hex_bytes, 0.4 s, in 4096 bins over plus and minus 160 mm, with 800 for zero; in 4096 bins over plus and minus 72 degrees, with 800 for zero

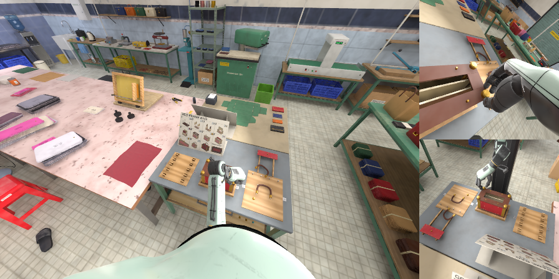R 143 782 410, 0 100 -1, 94 0 33, 21, tips 14 36 148, 31 77 150, 7 74 149, -14 51 67. Base. Head 23 46. Camera 940, 0 72 70, 100 0 0

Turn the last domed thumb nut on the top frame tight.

7F67FE7FE7F980247FBCD8227F180080180C7FF8058228008017E6872800800800800800
